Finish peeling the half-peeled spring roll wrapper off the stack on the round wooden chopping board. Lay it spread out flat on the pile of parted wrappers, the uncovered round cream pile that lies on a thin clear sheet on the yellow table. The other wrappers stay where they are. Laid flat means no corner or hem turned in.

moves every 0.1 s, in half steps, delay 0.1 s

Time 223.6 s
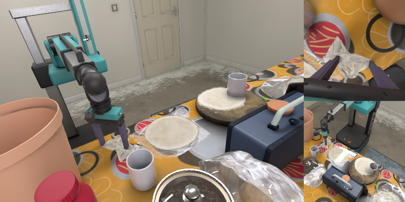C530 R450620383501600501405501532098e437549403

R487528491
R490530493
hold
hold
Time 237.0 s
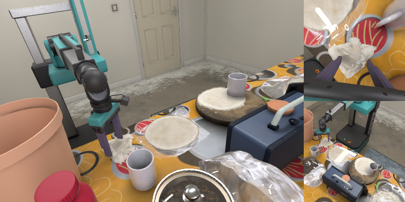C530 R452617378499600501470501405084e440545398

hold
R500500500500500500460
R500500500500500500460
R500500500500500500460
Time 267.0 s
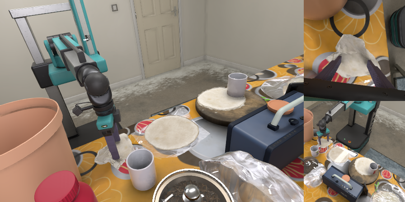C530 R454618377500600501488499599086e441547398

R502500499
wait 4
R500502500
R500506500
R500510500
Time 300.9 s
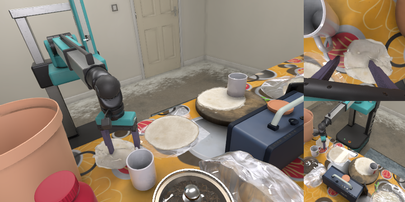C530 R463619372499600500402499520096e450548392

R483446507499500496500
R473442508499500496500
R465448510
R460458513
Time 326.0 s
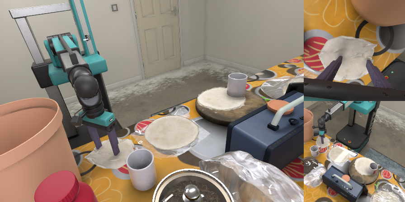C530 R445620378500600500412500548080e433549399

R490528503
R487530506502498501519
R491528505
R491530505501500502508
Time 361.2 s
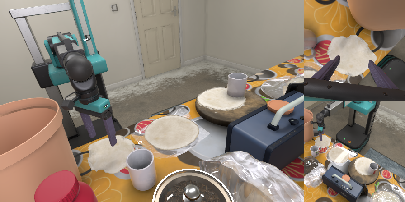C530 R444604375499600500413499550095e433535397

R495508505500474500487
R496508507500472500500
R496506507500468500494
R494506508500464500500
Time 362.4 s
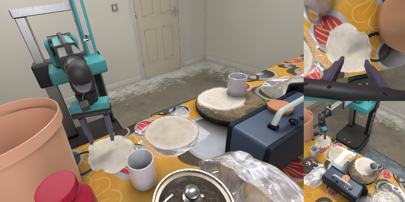C530 R441609380500600500401500486068e430539402

R497506505500488500500
R499508502500492500500
R498508501
R500514500
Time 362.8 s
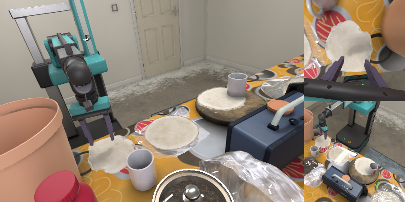C530 R441610381500600499403500477068e429540403

R500522500500500500504
R500528500
R500528500500500500506
R500524500
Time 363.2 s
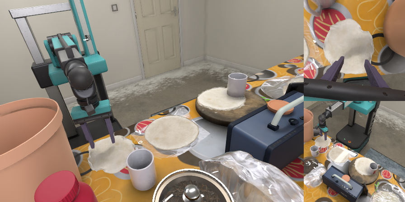C530 R441614381500600500403500476072e429544403

R500520500
R500512500
hold
hold
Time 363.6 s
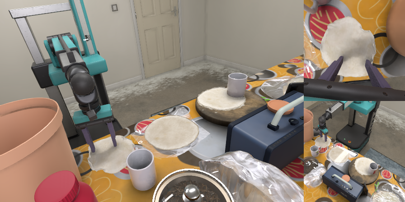C530 R441619381500600500403500477074e429547403

hold
R500502500
R500508500
R500512500
R500512500
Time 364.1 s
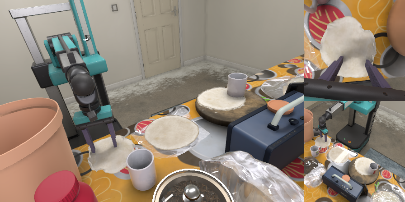C530 R441620381500600500403500477074e429548403

R500514500
R500518500
hold
hold
R500520500
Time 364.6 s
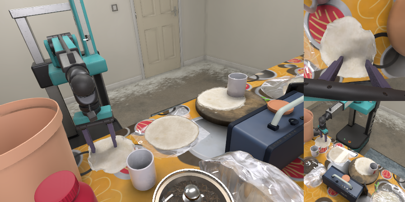C530 R441620381500600499403500477074e429548403

R500520500501500502500
R499520498501500504505
R496520499
R493520498499500502511
R493520498
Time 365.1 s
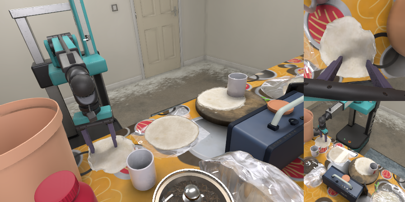C530 R440620381500600500403500476084e429549402

R493520498501500504506
R491520498501502504500
R491520498499502504506
R489520497
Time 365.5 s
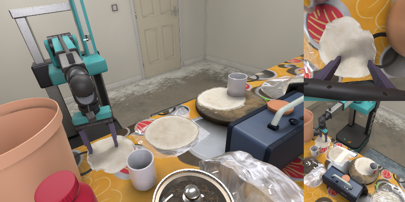C530 R440620380500600500403500477094e428548402

R489520497501500502506
R487520497
R489520497501500504507
R489520497
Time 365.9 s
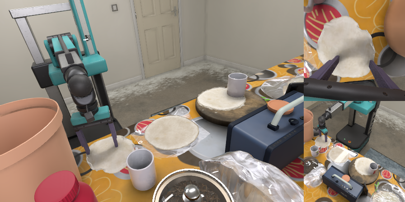C530 R438620380500600499403499477106e427548402

R491520498501500502506
R489520497
R491520498499502502506
R489520497
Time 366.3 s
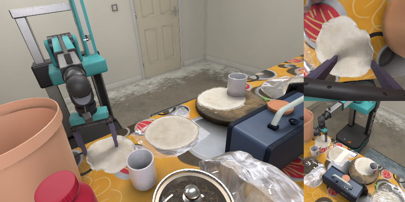C530 R437620380500600500403500476111e426548402

R491520496499500504505
R489520497
R489518497
hold
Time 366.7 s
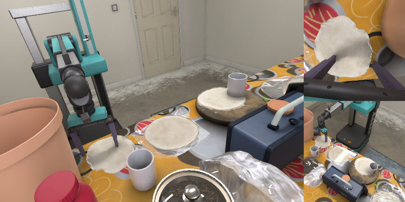C530 R436620380501600500403501477121e425549402

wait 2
R499496498499500504500
R501490498
R515476500
R526462503
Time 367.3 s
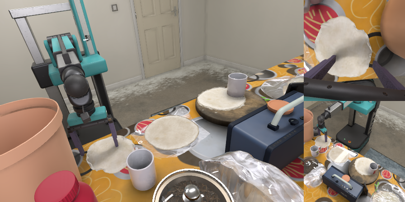C530 R437619379500600500403500477122e425548402

R537456504501500502500
R541460505
R542462503501500502500
R540464503
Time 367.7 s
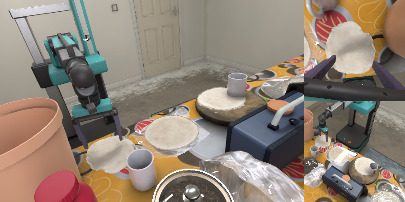C530 R443611380499600500403499477122e432541402

R538470504
R530474502
R519486501
hold
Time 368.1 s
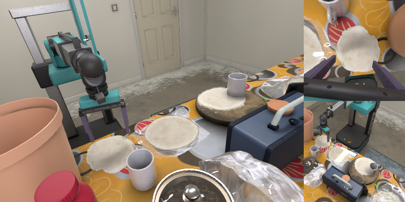C530 R451604381498600500403498477122e439535402

hold
hold
R503502497500504500497
R506504492500508500482
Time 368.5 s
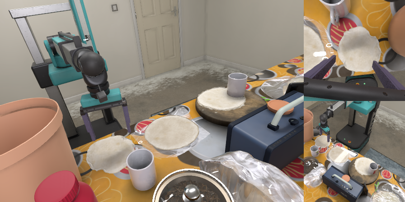C530 R452604381498600500403498477122e440534402

R509508489500512500500
R511510487500516500460
R515512486500524500460
R518512483499530498460
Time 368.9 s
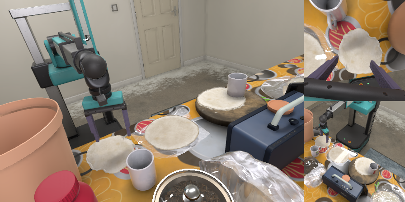C530 R454605379498600500401498485105e442536400

R519514480499532498465
R517514481499532498461
R516514483499526498500
R513512486499520498500
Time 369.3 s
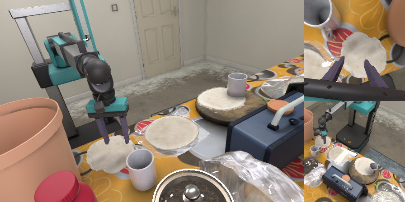C530 R458608374499600500400499510054e445538396

R509512489499514498500
R508514492500508500500
R505518496
R502524499500500500504
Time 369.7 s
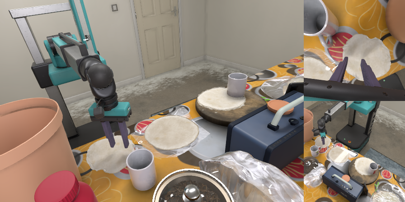C530 R460611372499600500402499519043e446540394

R498528501
R498528501500500500506
R500524500
R502520499
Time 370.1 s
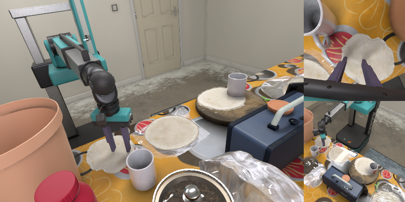C530 R460617372499600500402499518049e447545393

R500512500
R500504500
hold
hold
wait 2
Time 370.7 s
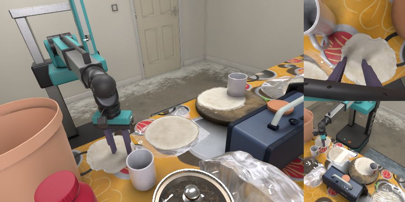C530 R460619372499600500402499518049e447548393

R500502500
R500508500
R500514500
R500516500
R500518500
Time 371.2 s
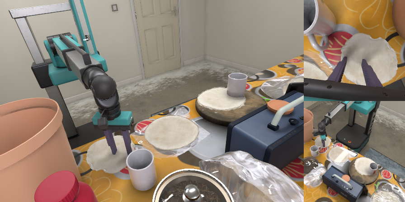C530 R460620372500600500402500518049e447548393

R500520500
R500522500
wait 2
R500524500501500502503
R502528499
R502530499501500502505
R504532499
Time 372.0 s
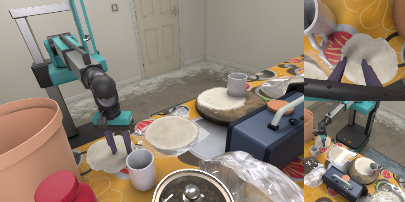C530 R460620372500600499402500519051e447549393

hold
R502534499
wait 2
R504534499502500501504
hold
R506534498501500502506
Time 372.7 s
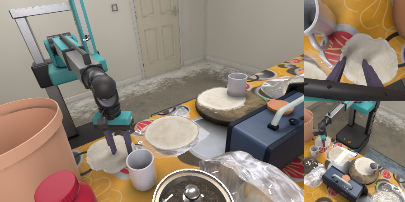C530 R460620372500600500402500518053e447549393

hold
R506536498
hold
R506534498
hold
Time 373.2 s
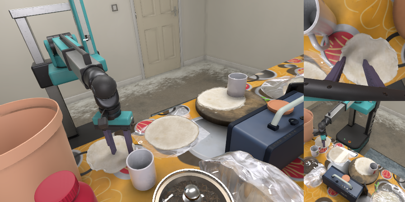C530 R460620372500600500402500518057e447549393

hold
R506534498501500502505
R508536498
R508536498502500501507
R510536497
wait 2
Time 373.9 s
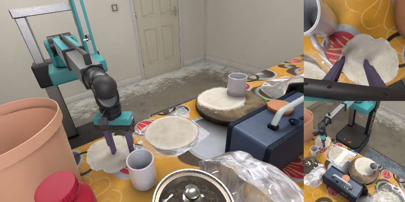C530 R461620372500600500402500518061e448549393

R506534498501500502500
hold
hold
R506536498501500502505
R508536498
R510536497501500502508
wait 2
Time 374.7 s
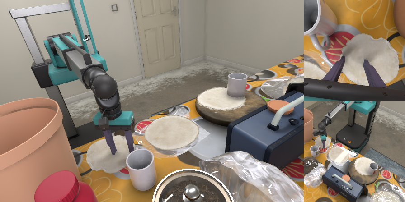C530 R461620372500600500402500518062e448549393

R506536498
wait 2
R506536498502500501504
R508536498
R508536498501500502507
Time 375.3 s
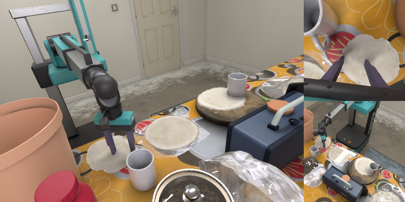C530 R461620372500600500402500519067e448549393

R510536499
hold
hold
hold
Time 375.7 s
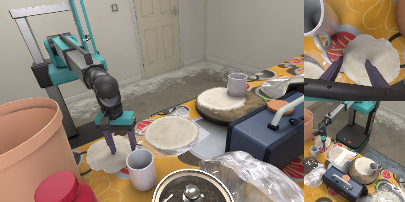C530 R462620372500600500402500519073e449549393

hold
R506536498502500501504
R508536498
R508536500501500502506
R510536499
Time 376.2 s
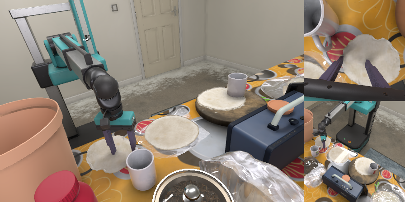C530 R462620372500600500402500519073e449549392

hold
hold
hold
hold
hold
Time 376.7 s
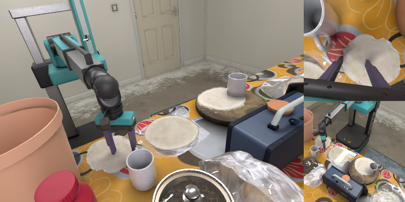C530 R462620372500600499402500519077e449549393

hold
hold
R502504499
R499498502
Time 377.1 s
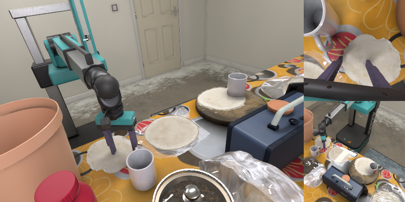C530 R462620372500600499402500519077e449549393

R490478507
R477454513500500500528
R471442514
R471446514502500501540
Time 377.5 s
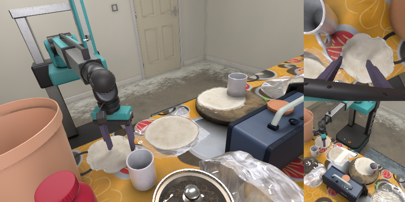C530 R460615373500600500402500519079e447544394

R471450514502500501539
R474460511
R486478508
hold
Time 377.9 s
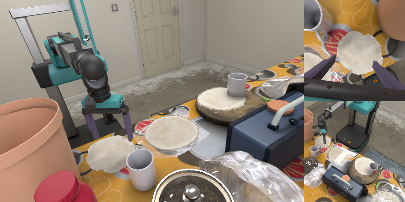C530 R454604376500600501402500519124e442535397

R500502500
hold
hold
R501502498500498500500
R505502495500494500497
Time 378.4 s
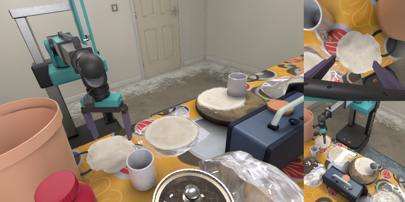C530 R454604376499600501402499519124e441534397

R506502492500490500500
R506504492500490500500
R506504492500486500500
R507504490500482500500
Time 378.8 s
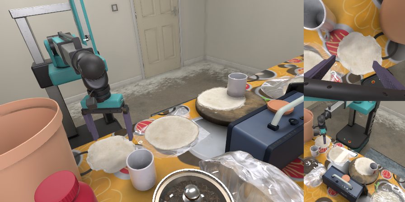C530 R455604375499600501401499513124e442535396

R509504487500478500500
R511506487500476500471
R511506487500472500500
R511506487498468499476
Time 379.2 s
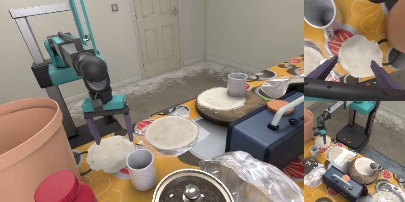C530 R456605373499600501400499498100e444535393

R510506485498464499500
R510506485500464500484
R512506484500464500500
R513506486500462500487
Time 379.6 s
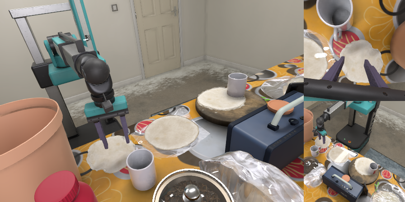C530 R459606370499600500404500473059e446537391

R511504487500462500500
R510506485500464500490
R510506485500466500500
R510506485500466500495
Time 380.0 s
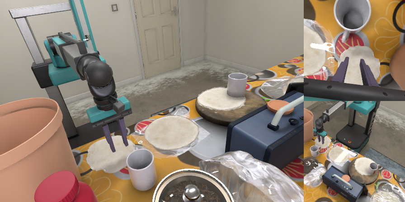C530 R461607367499600500414500448036e448538388

R511506487499468498500
R511508487499472498500
R509506487500478500500
R509506487500482500500
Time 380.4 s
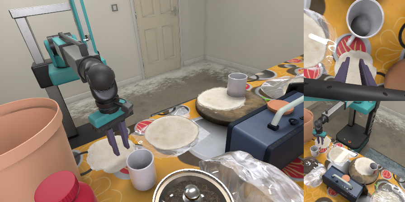C530 R463609364500600500428500430031e450539385

R507506490500486500500
R506506492498490501500
R505506495498494501500
R505508495
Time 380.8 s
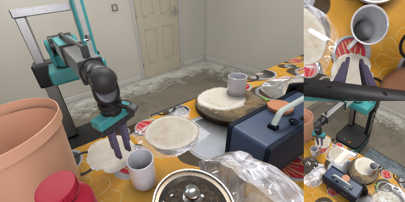C530 R465610361500600500437500423031e452540383

R501514496
R499522498500500500504
R500528500
R500528500500500500506
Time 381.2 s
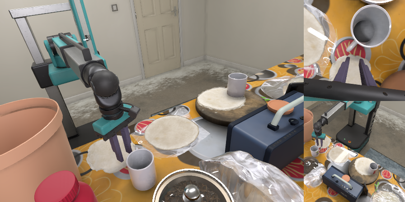C530 R465612361500600500437499422031e452543382

R500526500
R500520500
R500512500
hold
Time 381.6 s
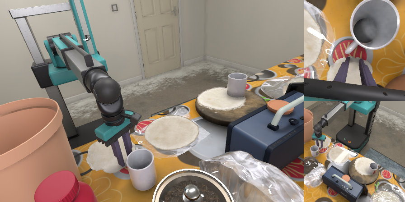C530 R465618361500600500437499422031e452547382

hold
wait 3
R500502500
R500508500
R500514500
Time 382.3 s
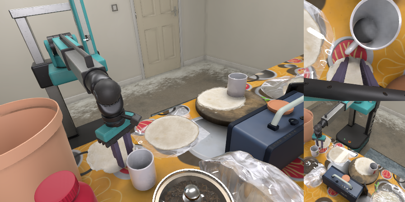C530 R465619361500600500437499422037e452548382

R500514500
R500518500
R500524500
R500526500
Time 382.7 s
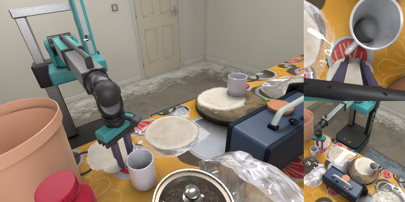C530 R465620361500600500437500422037e452549382

hold
hold
R500528500500500500500
R500530500502500499500
R500532500502500499504
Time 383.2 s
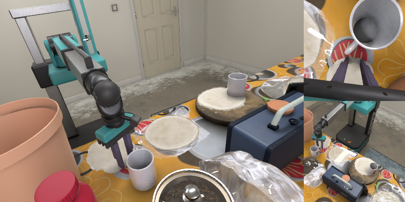C530 R465620361501600500437500422037e452549382

R502532501
R503532503502500501509
R505532505
R506532507502500499512
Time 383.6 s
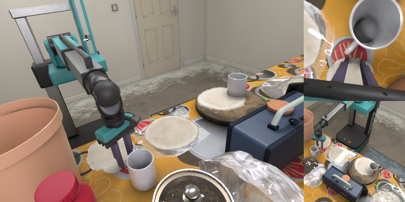C530 R465620361501600500437500422038e452549382

R506532507
R507532509502500499507
R509532510
R507532509502500499506
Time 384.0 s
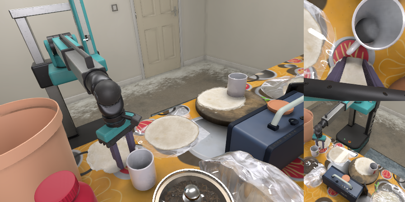C530 R466620362501600500437500422053e453549383

R508532508
R506532507502500499506
R508532508
R506532507502500499506
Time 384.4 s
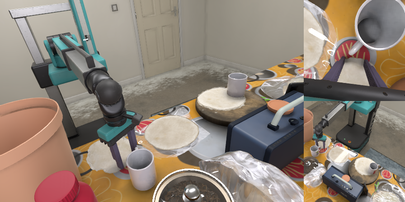C530 R467620363501600500437500422063e453549383

R508532508
R507532509502500499505
R508532508
R507532509502500499506
